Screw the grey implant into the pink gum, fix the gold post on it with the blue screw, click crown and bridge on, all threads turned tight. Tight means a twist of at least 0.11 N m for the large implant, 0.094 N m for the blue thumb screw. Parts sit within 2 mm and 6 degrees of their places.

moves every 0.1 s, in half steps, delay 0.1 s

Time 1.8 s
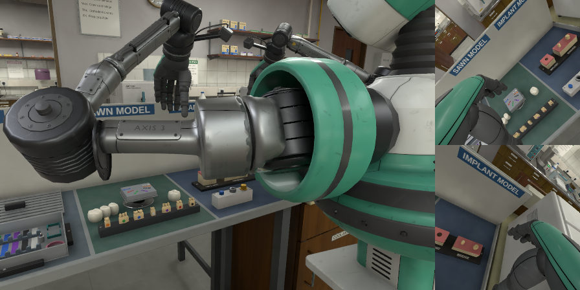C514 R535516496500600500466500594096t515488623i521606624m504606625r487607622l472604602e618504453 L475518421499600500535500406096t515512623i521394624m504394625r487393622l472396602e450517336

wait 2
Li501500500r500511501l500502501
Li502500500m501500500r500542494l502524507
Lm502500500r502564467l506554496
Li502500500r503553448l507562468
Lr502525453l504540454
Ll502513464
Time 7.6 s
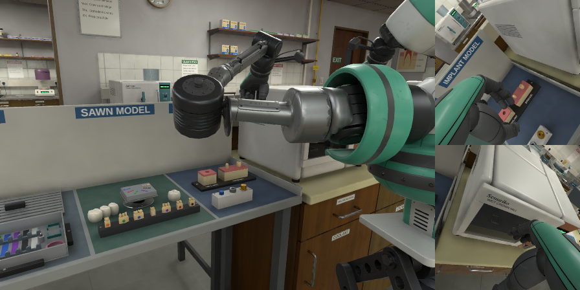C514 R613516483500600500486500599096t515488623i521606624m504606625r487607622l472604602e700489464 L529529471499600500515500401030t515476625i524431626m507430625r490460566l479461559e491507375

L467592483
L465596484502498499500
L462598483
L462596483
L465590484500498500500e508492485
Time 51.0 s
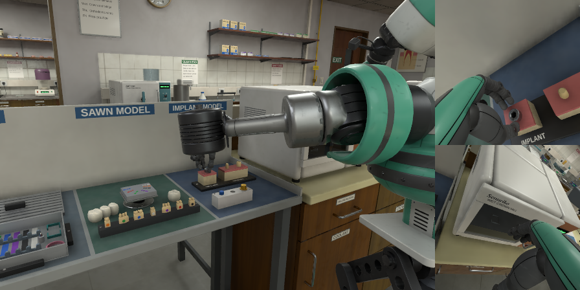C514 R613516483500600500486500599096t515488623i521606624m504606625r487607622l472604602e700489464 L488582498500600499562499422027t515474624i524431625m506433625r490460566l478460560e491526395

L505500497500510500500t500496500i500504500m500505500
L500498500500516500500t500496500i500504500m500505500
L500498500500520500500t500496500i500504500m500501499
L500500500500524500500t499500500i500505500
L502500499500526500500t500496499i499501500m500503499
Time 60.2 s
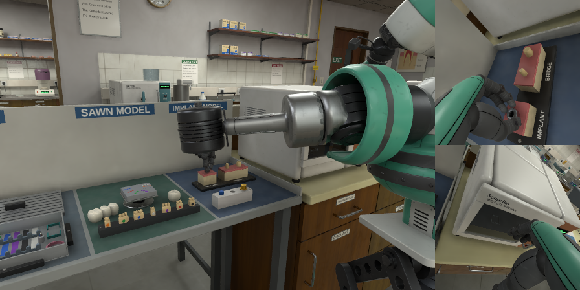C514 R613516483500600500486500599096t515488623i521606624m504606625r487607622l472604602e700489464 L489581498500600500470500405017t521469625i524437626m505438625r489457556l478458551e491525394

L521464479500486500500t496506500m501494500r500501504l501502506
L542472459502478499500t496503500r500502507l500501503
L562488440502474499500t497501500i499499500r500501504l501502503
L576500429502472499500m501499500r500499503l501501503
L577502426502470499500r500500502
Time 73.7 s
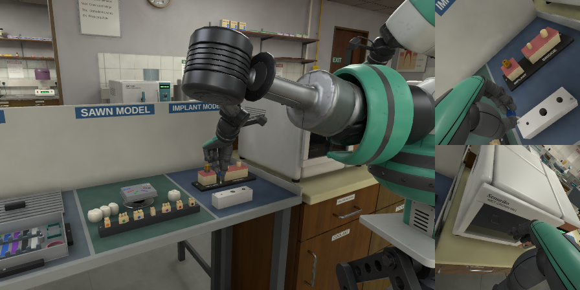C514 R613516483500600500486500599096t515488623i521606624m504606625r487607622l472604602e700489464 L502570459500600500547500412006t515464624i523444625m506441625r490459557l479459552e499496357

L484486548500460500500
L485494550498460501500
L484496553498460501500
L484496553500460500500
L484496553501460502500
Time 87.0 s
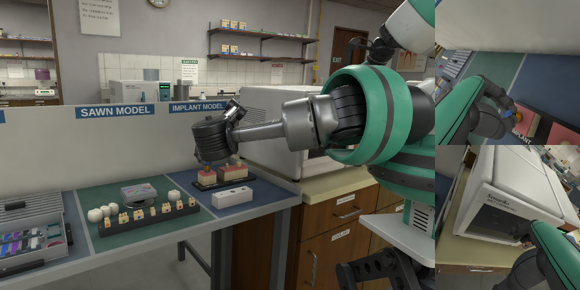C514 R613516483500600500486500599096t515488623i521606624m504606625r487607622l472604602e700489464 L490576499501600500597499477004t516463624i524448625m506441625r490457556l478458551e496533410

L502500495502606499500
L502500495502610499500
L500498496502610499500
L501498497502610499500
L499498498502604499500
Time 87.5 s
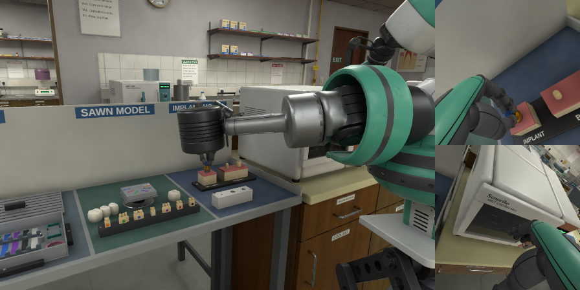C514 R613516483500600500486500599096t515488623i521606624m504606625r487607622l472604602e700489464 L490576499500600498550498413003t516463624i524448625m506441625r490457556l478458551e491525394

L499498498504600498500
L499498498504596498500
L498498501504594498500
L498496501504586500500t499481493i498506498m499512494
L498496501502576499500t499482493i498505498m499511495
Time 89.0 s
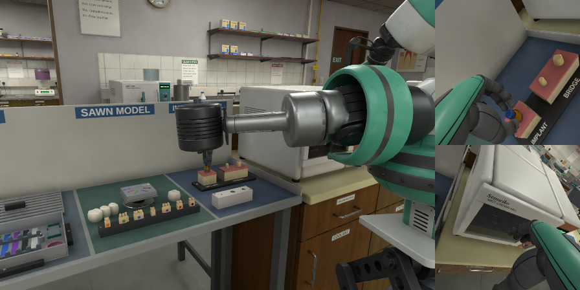C514 R613516483500600500486500599096t515488623i521606624m504606625r487607622l472604602e699489464 L490576498500600499525499403022t515472624i524435625m506435625r490458559l478459553e490523390

L499500503498394501500i500501501r500499504
L498498501498390501500r500500502l500500502
L498500501498390501500t500498501i500503500m500503500r500501503l501501504
L498500501498392501500t500497501i500506500m500505500e531536590
L498500501496398502500t500496500r500501502
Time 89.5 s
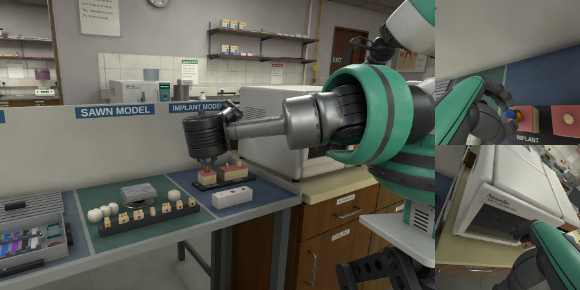C514 R613516483500600500486500599096t515488623i521606624m504606625r487607622l472604602e700489464 L490576499501600501592499460019t515471624i524436626m506436625r490459565l479461558e493530402

L500500500496412500500t500495500i500506500m500505500
L502500499497434499500t500495500i500506500m500505500
L501500497497470499500i500506500m500505500
L501500497498506501500t500501500i500506500m500500499
L501500497498538501500t500494498i499503498m500503498
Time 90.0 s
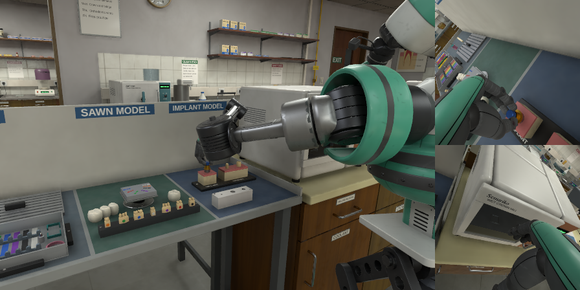C514 R613516483500600500486500599096t515488623i521606624m504606625r487607622l472604602e700489464 L490575499501600500599499513009t515467625i524444626m506441626r490460566l479461560e500535418

L502502499500558500500t501485495i498506497m500507496r500500498l500499498
L504500498500580500500t502478492i497509496m499510496r500500497l501500497
L504498498502598499500t502476491i497511496m499511495
L503498496502608499500t501481493i498509496m499510496r500500497l501500497
L501500497501610497500t501480492i498511495m500511495r500500497
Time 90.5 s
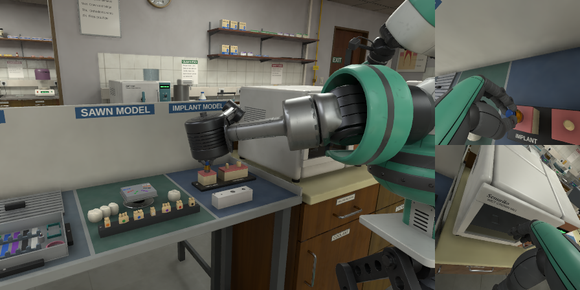C514 R613516483500600500486500599096t515488623i521606624m504606625r487607622l472604602e700489464 L490576499500600499588500452005t516464624i524445626m505442625r490460563l479461557e494531405

L502500499502610499500t501479491l500500497
L502498499502610499500r500500497l500500498
L502498499502604499500i497508497m500512495l500500498
L500498500502598499500t501480492r500499497l500499498
L500496500504596498500
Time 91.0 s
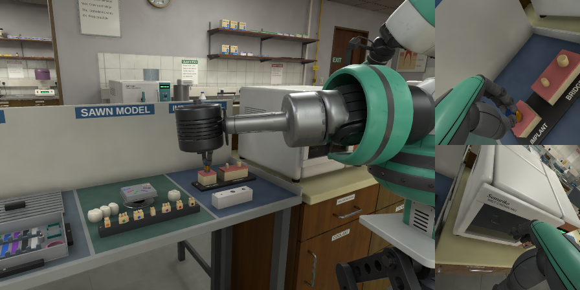C514 R613516483500600500486500599096t515488623i521606624m504606625r487607622l472604602e700489464 L490576498500600498516498401003t516463624i524447624m506441625r490460559l479461553e491523391

L501496502502596499500e504512527
L501496502502586499500r499499498l500499499
L501496502502574499500t501482493i498507497m500511495
L503496501502546499500t500492498i499503499m500504498r500500499
L504496503500516500500t499500500i500499500m500499500r501501501l500501501
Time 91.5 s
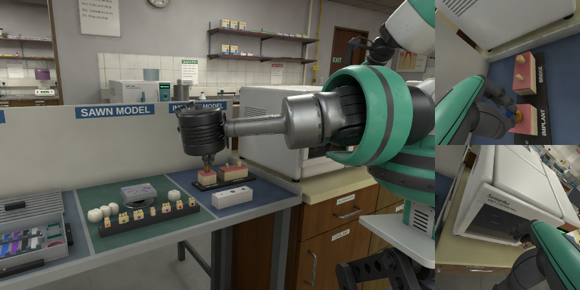C514 R613516483500600500486500599096t515488623i521606624m504606625r487607622l472604602e699490464 L490576498500600500447499415004t516464624i524447625m506442625r490459557l478459552e492527397

L504496503498478501500t500501500m500498500
L503498501498448501500t500501499i500498500m500498500r500500501
L502500499498424501500t500500499i500498500m500497500
L502500499500412500500t500502499i500494500m500495500
L502500499500406500500t500505500i500490500m500495500r500500503l501501502
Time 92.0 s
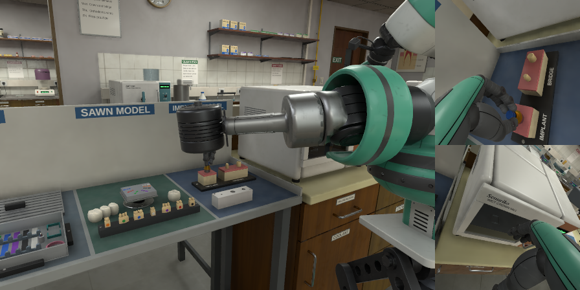C514 R613516483500600500486500599096t515488623i521606624m504606625r487607622l472604602e699489464 L490576498499600499479499402011t515468624i524445625m506439625r491459558l478460553e491525394

L502500499499406498500r500501504l501501505
L501502502497404499500t500503500
L499500503498398501500
L499500503498392501500r500500502l500500502
L498498501498390501500
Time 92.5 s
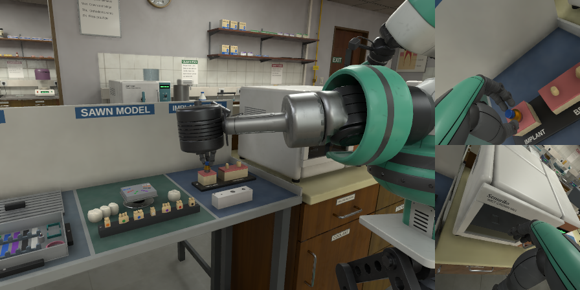C514 R613516483500600500486500599096t515488623i521606624m504606625r487607622l472604602e699489464 L490576498501600499558499418022t515472624i524435625m506435625r491460562l479461557e491524393

L498500501498390501500t500497501i499502501m500504500r499499504l500500502e525536581
L498500501498392501500t500496501i499504501m500505500
L498500501498398501500m500505500
L499502498496412500500t500494500i500506500m500505500
L501500497496434500500t499494500i500507500m500505500
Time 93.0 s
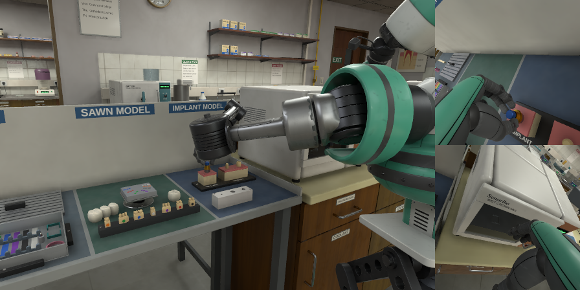C514 R613516483500600500486500599096t515488623i521606624m504606625r487607622l472604602e700489464 L489576499501600501600499495014t516468625i523439626m506440625r490460566l479461560e497533411

Lt499494500i500507500m500505500
L502500499498492501500t500500499i500507499m500500499
Lt501492497i499504498m500504498r500500499
Lt502483494i498507497m500508496r500500497l500499498
Lt502478492i498508496m500510495l501500497
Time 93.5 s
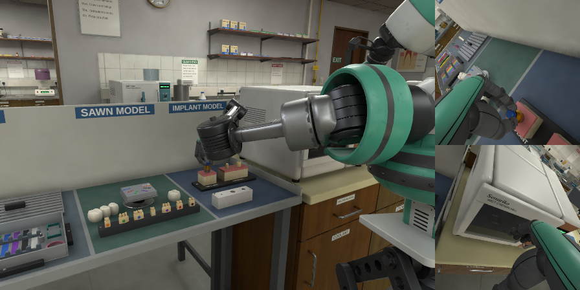C514 R613516483500600500486500599096t515488623i521606624m504606625r487607622l472604602e700489464 L490576499500600500599500515008t515466625i524444626m506442625r490460566l479461559e501535418

Lt502482494m499508496r500500497l501499497
Lr500500497l501499497
L500498500500508500500m499509496
L499498498500516500500r500500497l500500498
L499498498502532499500r500499497l500500498
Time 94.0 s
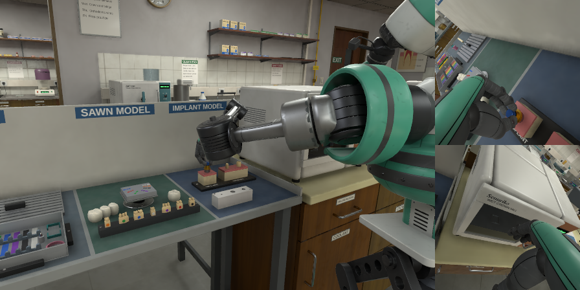C514 R613516483500600500486500599096t515488623i521606624m504606625r487607622l472604602e700489464 L490576499500600500599500512005t516464624i524445625m506442625r490460561l479460555e501535418

L499498498502548499500
L502498499502572499500t501481493i498508497m500509496r500499497l500499498
L502498499500590500500t501480493l500499498e464466424
L502498499500604500500t501478491i497509496m500510495r500499498
L502498499502608499500t501477491i497510496m500511495l500499499
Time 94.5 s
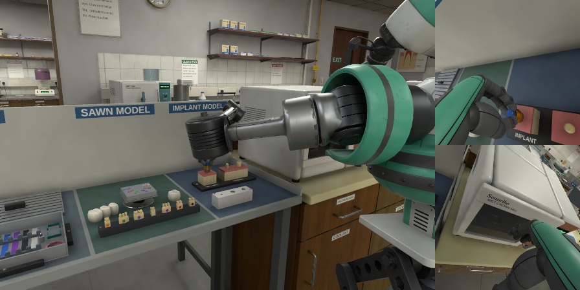C514 R613516483500600500486500599096t515488623i521606624m504606625r487607622l472604602e700489464 L490576499500600499590499457005t516464624i524445625m506442625r490459557l478459552e495531406

L502498499502608499500r500499499l500499499
L504498498502608499500r500499499
L502498499504606498500m499512494
L502498499504600498500
L503496501502596499500
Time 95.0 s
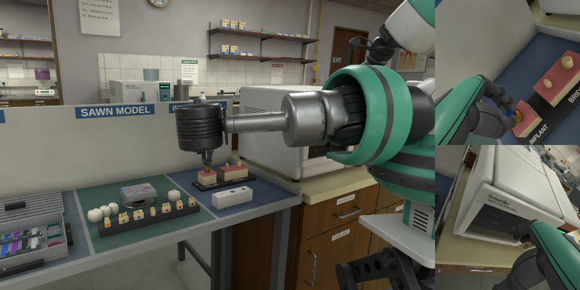C514 R613516483500600500486500599096t515488623i521606624m504606625r487607622l472604602e699489464 L490576498500600499521499402005t515463624i524445625m506442625r490457556l478458551e490523391

L503496501502594499500
L503496501502590499500
L503496501502578499500
L503496501502558499500t501487496i499506498m500507497
Lt500499500i500501500m500501500
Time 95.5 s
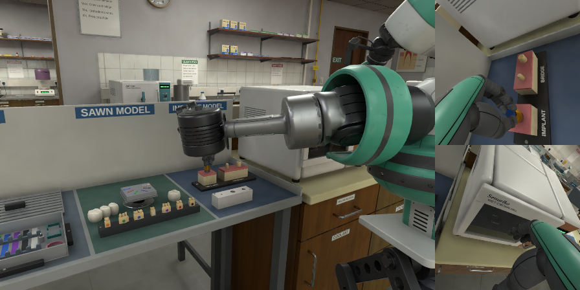C514 R613516483500600500486500599096t515488623i521606624m504606625r487607622l472604602e700489464 L489576498499600499450499413005t515464624i524445625m506442625r490457556l478458551e492527396

L504496500500494500500t500501500i500499500m500499500
L504496500498458501500t500501500i500498500m500498500
L502500499498432501500t500500499i500497500m500497500
L502500499498416501500t500500499i500496500m500497500
L502500499500408500500t500505499i500492500m500493500r500502502l500501501
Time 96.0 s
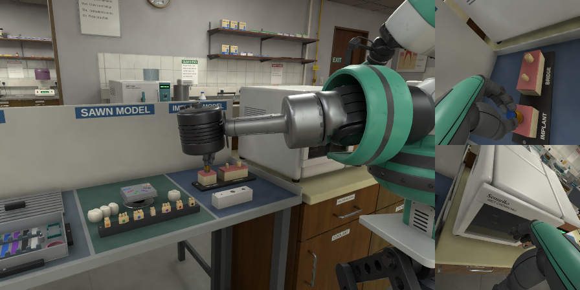C514 R613516483500600500486500599096t515488623i521606624m504606625r487607622l472604602e700489464 L490576498500600499473499404011t515468625i524443625m506440625r490457556l478458551e491526394

L503500501500406500500m500495500r500503504l501502505
L501500502500404500500t500504500m500497500r500502506l500501503
L499500503497400499500t500501500l501502506e503510525
L498500501500394500500r500500503
L498498501498390501500r500500502
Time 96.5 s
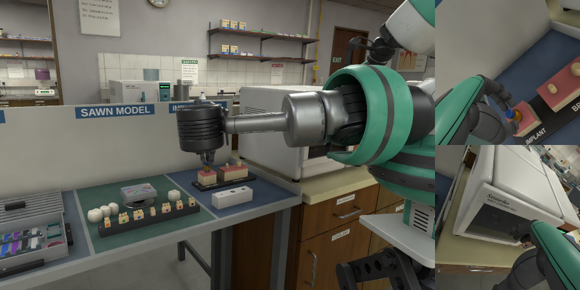C514 R613516483500600500486500599096t515488623i521606624m504606625r487607622l472604602e700489464 L490576498501600499552499414022t515472624i524435625m506435625r490460562l478460556e491524392

L498502501498390501500t500498500i499501500m500502500r500500504l500500503
L496500502498392501500t500495500i499505500m500505500l500500502
L498500501498394501500i500505500m500505500e535532590
L500500500496406500500t500496500i500505500m500505500
L502500499496424500500t500496500i500505500m500506500
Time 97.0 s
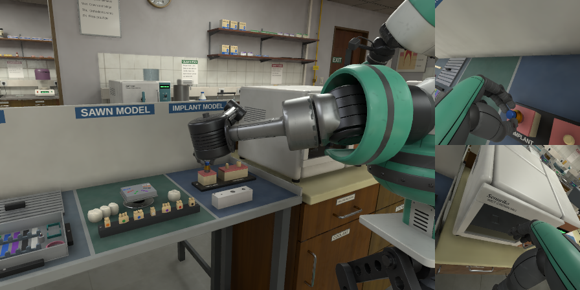C514 R613516483500600500486500599096t515488623i521606624m504606625r487607622l472604602e700489464 L489576499501600501600499496013t515468624i524440625m506440626r490460566l479461560e498533413

L501500497t500496500i500505500
L501500497498496501500t500501500i500505500m500501499
L501500497500530500500t500497499i500502499m500504498
L501500497500552500500t501488496i499504498m500507496r500500498l500500498
L502498499500574500500t502482494i498506497m499509496r500500497l501500497
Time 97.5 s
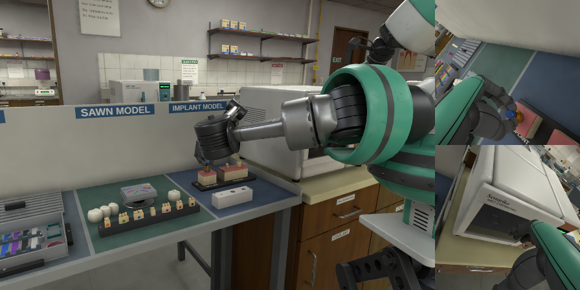C514 R613516483500600500486500599096t515488623i521606624m504606625r487607622l472604602e700489464 L490576499501600500600499501009t515467624i524444626m506442626r490460566l479461560e499534416

L502498499500592500500
L504498498502604499500t501483494i498507497m499509496r500500497l501499497
L504498498502610499500t501481493i498509497m500510496r500500497
L504498498501612497500t501479492i498510496m500511495l501500498
L504498498501610497500t501480492r500500497l500500498
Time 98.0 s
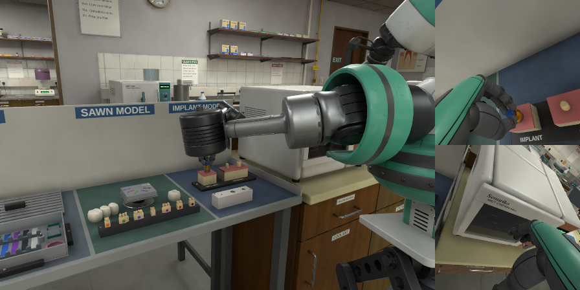C514 R613516483500600500486500599096t515488623i521606624m504606625r487607622l472604602e700489464 L490576498500600499568499427006t516464624i523444625m506442625r490460561l479460556e492528398

L502498499504606498500l500500498
L502496499504600498500r500499497l500500498
L502496499504596498500l500499498
L503496501502596499500
L503496501502590499500r499499498e506518539
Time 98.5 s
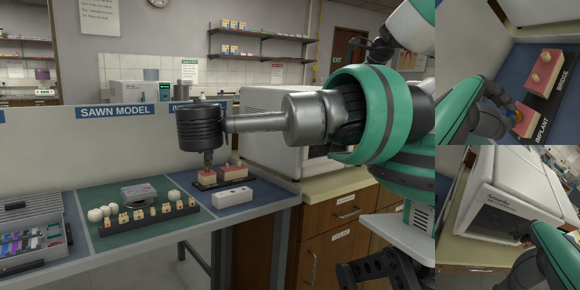C514 R613516483500600500486500599096t515488623i521606624m504606625r487607622l472604602e700489464 L490576498500600499488499401005t516464624i523444625m506442625r491459558l479460553e491523391

L503496501502578499500
L503494501502554499500t500489497i499505499m500506498r500500499
Lt500499500i500499500m500499500r501501501
L503496501500490500500t500501500
L502496499500456500500i500498500m500498500r500500501
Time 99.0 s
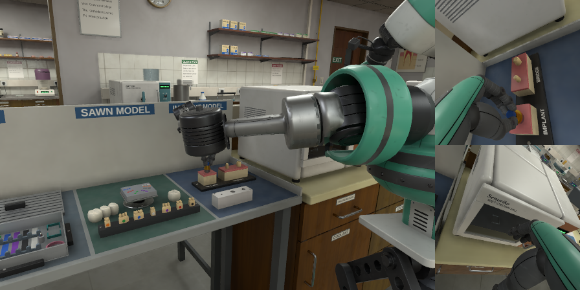C514 R613516483500600500486500599096t515488623i521606624m504606625r487607622l472604602e700489464 L490576498500600499444499417008t516466625i523444625m506442626r491459557l479459552e492527399

L502498499498430501500t500500499i500497500m500497500
L502500499498414501500t500501499i500497500m500497500
L502502499498408501500t500505500i500493500m500494500r500500502l500501502
L502500499500406500500t500505500r500502503l501502503
L501500502500404500500t500503500r500501505l500501505
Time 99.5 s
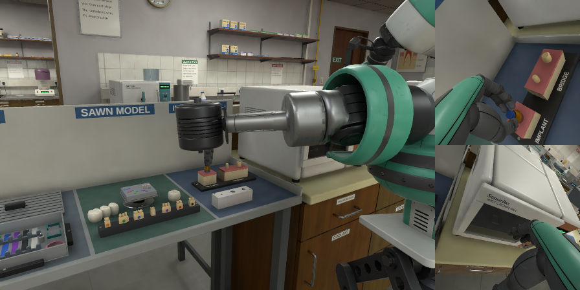C514 R613516483500600500486500599096t515488623i521606624m504606625r487607622l472604602e700489464 L490576498500600499505499400017t515470624i523438625m506437626r491459559l479460553e491523391

L499500503500400500500
L499500503500394500500i500499500l500501503
L498500501498390501500r500500502l500500502
L498498501498388501500t500498500i500501500m500503499r499500503l500500502e522536581
L498500501498390501500t500496500i500504500m500506499
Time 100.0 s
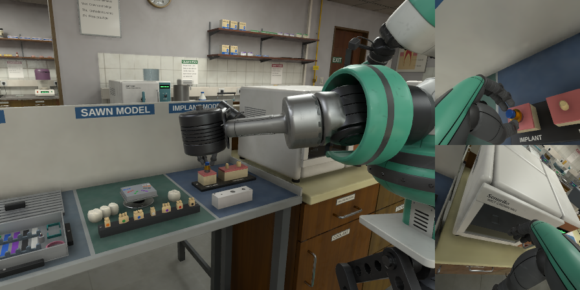C514 R613516483500600500486500599096t515488623i521606624m504606625r487607622l472604602e700489464 L490576498501600500581499441022t515472624i523435625m506434626r491460564l479461558e492527398

L498498501498396501500
L500502500496410500500t500497500i500504500m500504500
L500500500497426499500t500497500i500504500m500504500
L501502497497458499500i500504500m500504500
Lt499497500i500505500m500499500
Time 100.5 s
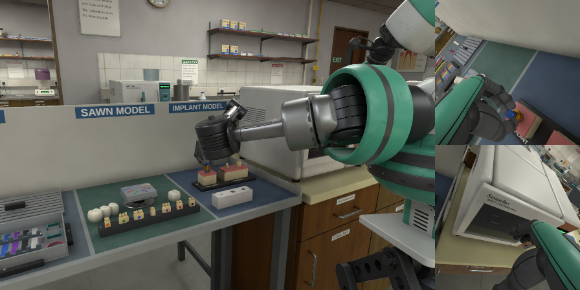C514 R613516483500600500486500599096t515488623i521606624m504606625r487607622l472604602e700489464 L490576499501600501599499514011t515467624i523441625m506441625r490460566l478461559e500534417

Lt500502500i500505500m500499500
Lt499500500i500501500m500501500
Lt500492497i499503498m500505498r500499499l501500499
L503500501500502500500t501486496i499505497m500508497r500500497l501500497
Lt501489497i499505498m500506498
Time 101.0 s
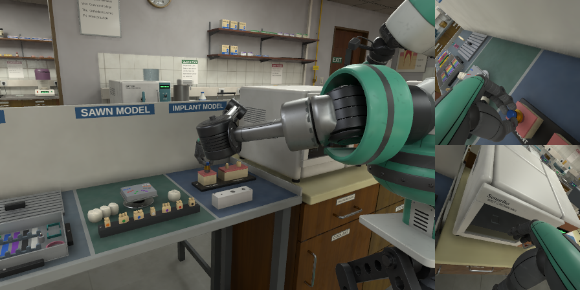C514 R613516483500600500486500599096t515488623i521606624m504606625r487607622l472604602e700489464 L490576499501600500599499515008t515466624i524443625m506442625r490460565l479461558e501535418

L500498500t501488497i499506498m500506498r500500497
L500498500500504500500t502487496i498507498m499508497r500500497l501499498
L500498500500512500500l501499498
L500500500500526500500t502486495i498508497r500500497l501499498
L500500500500544500500r500499497l500500498e478482464
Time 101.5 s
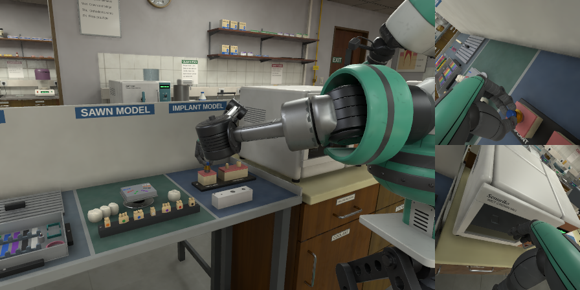C514 R613516483500600500486500599096t515488623i521606624m504606625r487607622l472604602e700489464 L490576499501600500600499509007t515465624i523443625m506443625r490460561l479460555e500535417

L502498499500566500500
L502498499502586499500t500486496r500499497l500500498
L502498499502600499500
L504498498502606499500t500484494i499508497m500508496r500499498l500499498
L504498498502608499500t501482493i498509496m500510495
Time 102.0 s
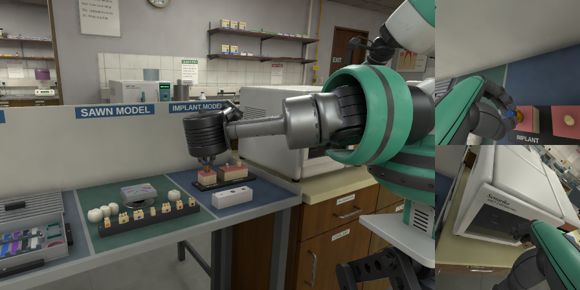C514 R613516483500600500486500599096t515488623i521606624m504606625r487607622l472604602e700489464 L490576499500600499584499446006t516465624i523444625m505443625r490459557l479460552e493529403

L504498498502608499500t501480492i498510496m500511495r500498499l500499499
L502498499502606499500
L502498499502600499500t500481493m500512494
L503498501502596499500
L503496501502594499500
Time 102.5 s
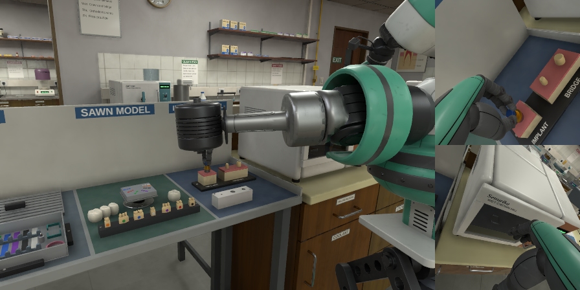C514 R613516483500600500486500599096t515488623i521606624m504606625r487607622l472604602e700489464 L490576498499600499510499401005t516464624i523444625m505443625r490457556l478459551e490523391

L502496499502592499500
L503496501502582499500
L503496501502566499500t500486495i499507498m500508496e509516545
L503496501502536499500t500496499i500502499m500502499
L503496501502506499500t500501500i500499500m500499500
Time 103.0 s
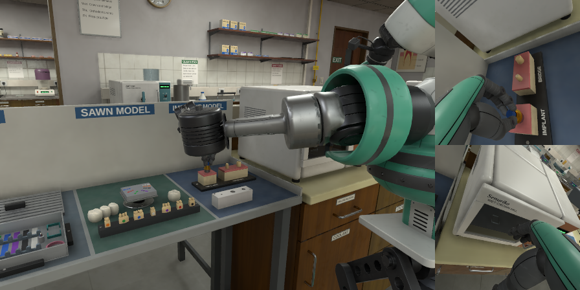C514 R613516483500600500486500599096t515488623i521606624m504606625r487607622l472604602e700489464 L490576498500600499446499416006t515465624i524445625m505443625r490457556l478459551e492527398

L502498499500468500500i500498500m500498500
L502498499498440501500t500500499i500497500m500497500
L502500499498420501500t500501499i500497500m500497500
L502500499498410501500t500504500i500494500m500494500r500501502l500501501
L502500499500406500500t500505500i500494500r500501504l500501503
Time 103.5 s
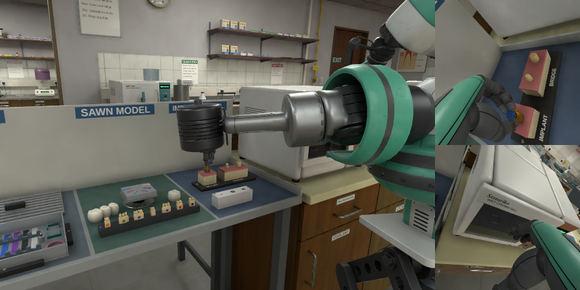C514 R613516483500600500486500599096t515488623i521606624m504606625r487607622l472604602e700489464 L490576498500600499483499401012t515468624i524442625m505440625r490457556l478459551e491524393

L501500502500404500500t500503501i500495501
L501502502500402500500t500501500i500497501m501498500r500501506l501501505
L499500503498396501500
L498498501498392501500r500501505l500500503
L496498502498390501500r500501503l500500502
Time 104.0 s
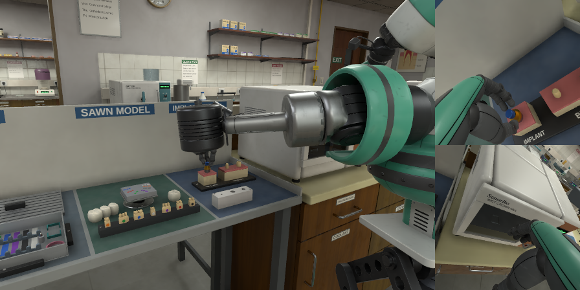C514 R613516483500600500486500599096t515488623i521606624m504606625r487607622l472604602e700489464 L490576498500600499562499422021t515471624i524435626m506434625r490459563l479460557e491524393

L496500502498390501500t500495500i500506500m500505500l500501503e526534583
L498500501498392501500t500496500
L500500500498402501500t500496500i500506500m500505500
L502502499497418499500t500496500i500506500m500505500
L501500497497448499500i500506500m500505500
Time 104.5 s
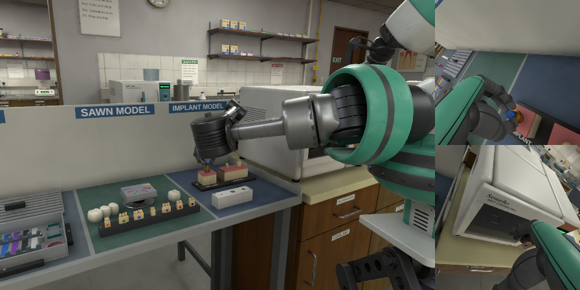C514 R613516483500600500486500599096t515488623i521606624m504606625r487607622l472604602e700489464 L489576499500600501600500499012t515468624i524441626m506440625r490460566l478461560e497532412

L501500497497484499500t500499500i500507499m500506499
L499500498498520501500t500497499i499503499m500503499
L502500499498546501500t501488496i498506497m499506496r500499498l501499498
L504500498500568500500t502479492i497508496m499509495r500500497
L504500498502588499500t502483494i498508497m499507496l501499497
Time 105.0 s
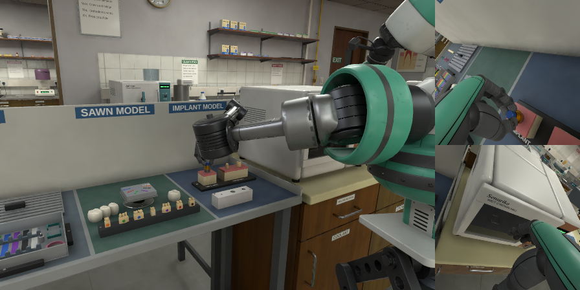C514 R613516483500600500486500599096t515488623i521606624m504606625r487607622l472604602e700489464 L490576499500600500600500494007t515466624i524445626m506442625r490460565l479461559e498533415

L501498497502602499500t501482493i498509496m500509496r500500497l501500497
L501498497500610500500t501481493i498510496r500500497
L501498497500612500500t501480492m500510495l500500498
L504498498501612497500r500500497l500500498
L504496498503608496500l500500498
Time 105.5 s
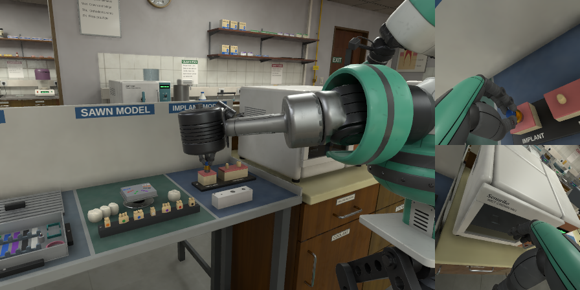C514 R613516483500600500486500599096t515488623i521606624m504606625r487607622l472604602e700489464 L490576498500600498558499419005t516464623i524445625m506442625r491460560l479460555e492526396

L502496499504602498500
L502496499504598498500r499499498l500499498
L502496499502596499500e502504517
L500496500502592499500
L501494502503582501500
